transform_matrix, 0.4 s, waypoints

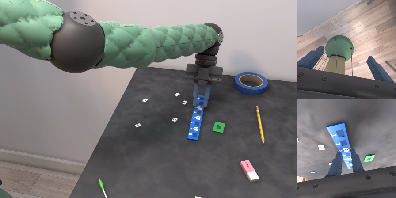R 852 -538 785, -37 -31 -87, 64 -76 0, 22. L 443 -34 1064, 0 0 -100, 0 -100 0, 110. Camera 254 -1096 1390, 47 66 -59, 81 -59 -2
right matrix: 0.666 0.645 -0.375 0.852 0.565 -0.764 -0.312 -0.538 -0.487 -0.004 -0.873 0.785; gripper: 0.022
left matrix: 1.000 0.002 -0.005 0.443 0.002 -1.000 0.002 -0.034 -0.004 -0.002 -1.000 1.064; gripper: 0.110

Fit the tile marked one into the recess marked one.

right matrix: 0.693 0.631 -0.348 0.851 0.564 -0.776 -0.285 -0.537 -0.449 0.001 -0.893 0.794
left matrix: 1.000 0.001 -0.004 0.443 0.001 -1.000 0.002 -0.035 -0.004 -0.002 -1.000 1.064
